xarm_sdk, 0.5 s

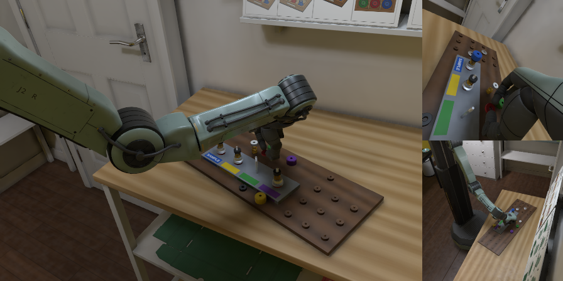R 681 -23 857, 1 0 -100, 34 94 1, 7, tips 23 37 129, 24 72 131, 8 53 78, -13 50 69. Base. Camera 142 -632 1473, 43 70 -57, 80 -58 -12
arm.set_servo_cartesian([681.4, -23.5, 857.2, 179.7, 0.6, 159.9])
arm.set_gripper_position(50)
arm.move_thumb(22.7, 36.7, 128.8)
arm.move_index(24.3, 71.8, 130.7)
arm.move_middle(8.3, 53.5, 77.9)
arm.move_ring(-13.4, 50.3, 69.4)
base.move(0.0, 0.0, 0.0)

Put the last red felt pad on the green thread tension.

arm.set_servo_cartesian([638.2, -36.6, 902.6, 179.8, 0.1, 145.3])
arm.set_gripper_position(0)
arm.move_thumb(23.2, 41.6, 126.8)
arm.move_index(25.0, 67.9, 128.7)
arm.move_middle(8.3, 53.1, 78.2)
arm.move_ring(-13.3, 50.4, 69.3)
base.move(-0.1, 0.0, 0.0)
